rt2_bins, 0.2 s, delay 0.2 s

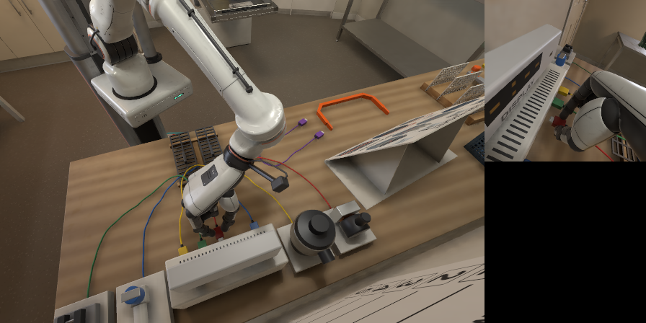R 717 -157 64, 23 -11 -97, -45 -89 0, 4, tips 21 49 176, 23 83 178, 10 64 89, -15 61 80, -31 59 72. Base. Camera 878 -240 604, -39 41 -82, 72 69 0

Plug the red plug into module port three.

0 131 127 129 128 128 128 255 128 129 128 128 128 128 128 128 128 128 128 128 128 128 128 128 128 128
